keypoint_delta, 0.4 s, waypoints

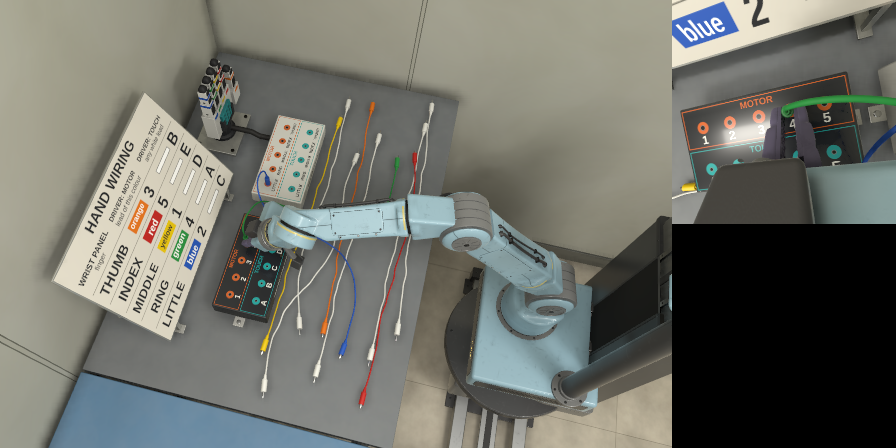R -179 1224 547, -62 76 18, 27 -1 96, 10. Base. Camera 1296, 1 90 43, 100 -1 0

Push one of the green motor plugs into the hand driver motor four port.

R499514500503501510498501491
